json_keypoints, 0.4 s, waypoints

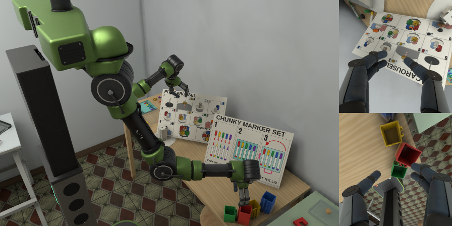R 517 -413 133, -1 -4 -100, -42 -91 4, 66, tips 0 -42 146, 12 41 147, -12 41 147. L 659 230 311, 44 -14 -89, -56 73 -39, 35, tips 0 27 145, 12 -26 146, -12 -26 146. Base. Camera -186 -962 1169, 44 70 -56, 83 -55 -3
{"right": {"points": [517.7, -407.7, 252.9, 534.6, -373.9, 131.2, 499.1, -451.6, 134.7], "thumb": [0.0, -41.7, 145.6], "index": [11.5, 40.9, 146.5], "middle": [-11.5, 41.1, 146.5]}, "left": {"points": [605.9, 246.2, 417.0, 643.5, 249.8, 299.8, 674.8, 209.7, 321.6], "thumb": [0.0, 26.9, 145.5], "index": [11.5, -25.6, 146.5], "middle": [-11.5, -25.6, 146.5]}, "base": [0.0, 0.0, 0.000]}

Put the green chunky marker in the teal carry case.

{"right": {"points": [474.9, -405.4, 218.1, 504.1, -373.5, 98.2, 447.1, -437.9, 98.0], "thumb": [0.0, -42.0, 145.6], "index": [11.5, 40.9, 146.8], "middle": [-11.5, 41.1, 146.8]}, "left": {"points": [606.6, 246.3, 416.7, 644.1, 250.0, 299.4, 675.5, 209.7, 321.4], "thumb": [0.0, 27.4, 145.1], "index": [11.5, -26.0, 146.5], "middle": [-11.5, -26.0, 146.5]}, "base": [0.0, -0.1, -0.001]}
